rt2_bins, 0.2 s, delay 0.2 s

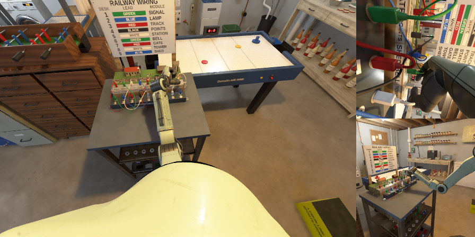R 829 170 92, 62 -60 -50, 74 66 13, 11, tips 22 35 129, 23 77 130, 8 52 89, -14 48 79. Base. Camera 102 15 668, 57 12 -81, 20 -98 0

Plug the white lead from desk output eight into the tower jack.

0 97 132 147 127 131 134 231 128 128 128 128 128 128 128 128 128 128 128 128 128 128 128
